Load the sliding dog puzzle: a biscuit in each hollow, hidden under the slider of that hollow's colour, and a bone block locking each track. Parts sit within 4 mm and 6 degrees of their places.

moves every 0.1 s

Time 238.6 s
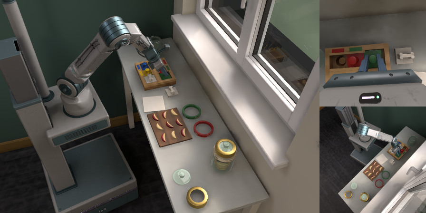C546 R506758569545588514529500404023e455650499

R499500503e504503499
R498500507
R496500514
R494500519
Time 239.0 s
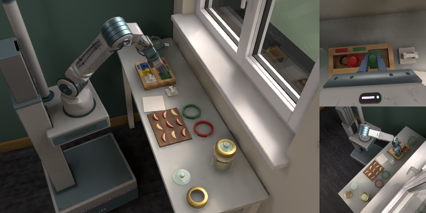C546 R505758573545588514529500404023e457651500

R493500522
R493500521
R494500517
R496500512
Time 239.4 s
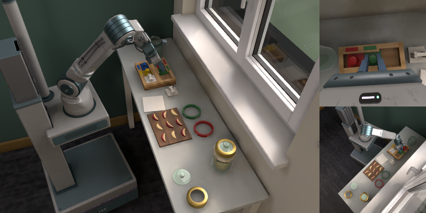C546 R503758581545588514529500404023e459652506

R498500507
hold
hold
hold
hold
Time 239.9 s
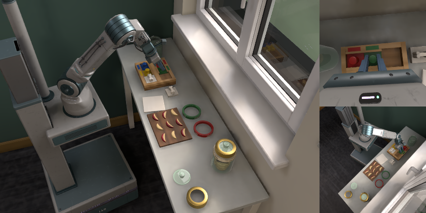C546 R502758582545588514529500404023e459652507

R500500500500499500510
hold
hold
hold
R500497500
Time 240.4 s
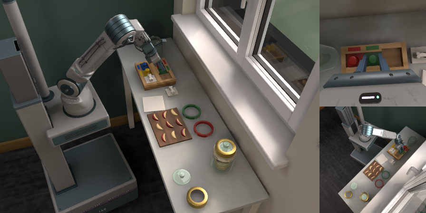C546 R502758582545588514530500405033e459652507

R499493500
R498488499
R497482499e489492493
R494481495
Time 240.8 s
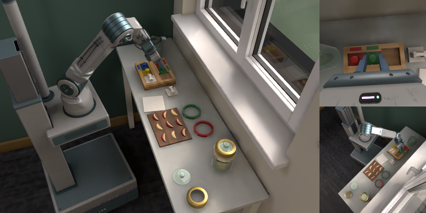C546 R502754582545588514530500405033e456650505

R488484488500500501500
R482489480499500502528
R477493474499500503500
R473495470499500503500e469484482
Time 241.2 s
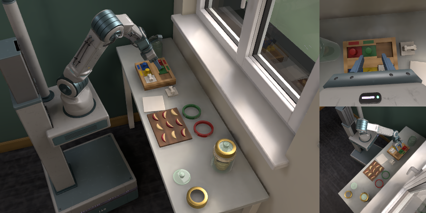C546 R495749575543589514530500405061e447644500

R472496467499500503500e467484480
R474497469499500503500e468487482
R478498475e473490485
R485501482499500502500e483495490
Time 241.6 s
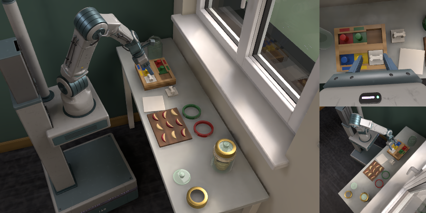C546 R486747564540591513530500405061e434638493

R493503490
R498505496
R500504499
hold
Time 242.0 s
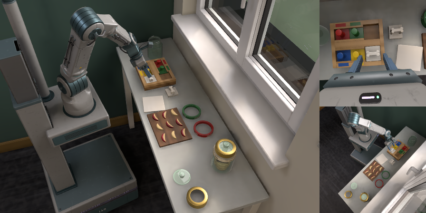C546 R483749560539591512530500405061e432638492

hold
hold
R502504501
R504508501
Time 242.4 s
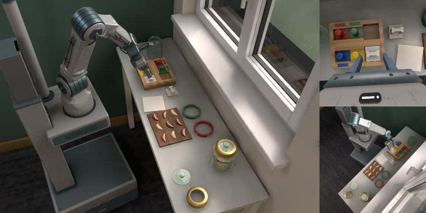C546 R483750560539591512530500405061e433638493

R507514502500501500500
R508517502
R507516502
R505512502
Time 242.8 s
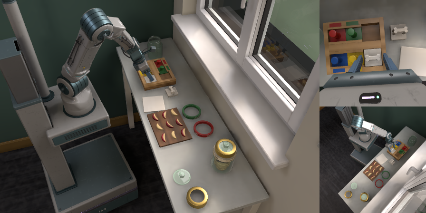C546 R486756561539591512529500404061e440640496

R503507501
R502504501
hold
hold
R500500500
